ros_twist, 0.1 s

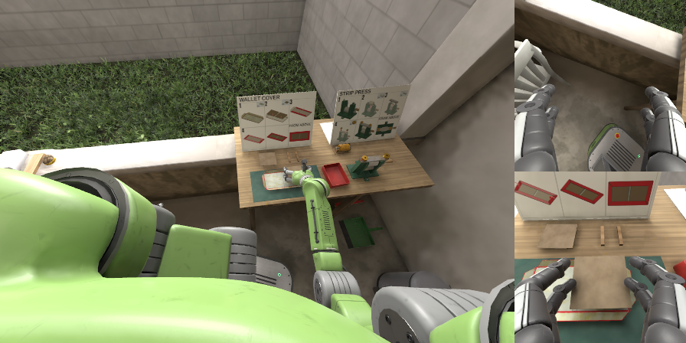R 586 -60 68, 69 27 -67, 36 -93 0, 85, tips 18 -51 147, 18 50 147, -18 45 147, -18 -47 147. L 165 457 198, 50 33 -80, 64 -76 8, 126, tips 18 74 147, 18 -74 147, -18 -74 147, -18 74 147. Base. Camera 98 17 811, 51 13 -85, 24 -97 0

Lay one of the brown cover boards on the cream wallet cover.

right_twist: {linear: {x: -0.006, y: 0.007, z: -0.007}, angular: {x: 0.00, y: 0.00, z: 0.00}}
right_gripper: {position: 0.085}
right_thumb: {thumb_x: 0.000, thumb_y: 0.000, thumb_z: 0.000}
right_index: {index_x: 0.000, index_y: 0.000, index_z: 0.000}
right_middle: {middle_x: 0.000, middle_y: 0.000, middle_z: 0.000}
right_ring: {ring_x: 0.000, ring_y: 0.000, ring_z: 0.000}
left_twist: {linear: {x: 0.000, y: 0.000, z: 0.000}, angular: {x: 0.00, y: 0.00, z: 0.00}}
left_gripper: {position: 0.126}
left_thumb: {thumb_x: 0.000, thumb_y: 0.000, thumb_z: 0.000}
left_index: {index_x: 0.000, index_y: 0.000, index_z: 0.000}
left_middle: {middle_x: 0.000, middle_y: 0.000, middle_z: 0.000}
left_ring: {ring_x: 0.000, ring_y: 0.000, ring_z: 0.000}
cmd_vel: {linear: {x: 0.000, y: 0.000}, angular: {z: 0.00}}
